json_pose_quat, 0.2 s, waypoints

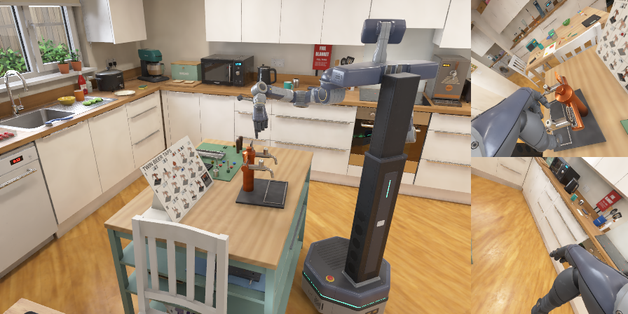R 330 -405 255, 0 0 -100, 100 0 0, 96, tips 15 -12 123, 21 106 124, 4 106 125, -13 107 122, -28 104 102. L 225 536 293, -3 1 -100, 93 -37 -3, 38, tips 15 -11 124, 15 -84 125, 6 -44 74, -10 -40 66, -21 -40 59. Base. Camera -1194 1183 877, 85 -32 -42, -35 -94 0
{"right": {"position": [0.330, -0.405, 0.255], "rotation": [0.001, -0.707, -0.707, 0.000], "gripper": 0.096, "thumb": [0.015, -0.012, 0.123], "index": [0.021, 0.106, 0.124], "middle": [0.004, 0.106, 0.125], "ring": [-0.013, 0.107, 0.122], "little": [-0.028, 0.104, 0.102]}, "left": {"position": [0.225, 0.536, 0.293], "rotation": [0.011, -0.826, -0.563, 0.011], "gripper": 0.038, "thumb": [0.015, -0.011, 0.124], "index": [0.015, -0.084, 0.125], "middle": [0.006, -0.044, 0.074], "ring": [-0.010, -0.040, 0.066], "little": [-0.021, -0.040, 0.059]}, "base": [0.000, 0.000, 0.000]}

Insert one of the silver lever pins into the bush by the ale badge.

{"left": {"position": [0.256, 0.559, 0.294], "rotation": [0.009, -0.868, -0.496, 0.008], "gripper": 0.023, "thumb": [0.015, -0.022, 0.124], "index": [0.015, -0.071, 0.125]}}
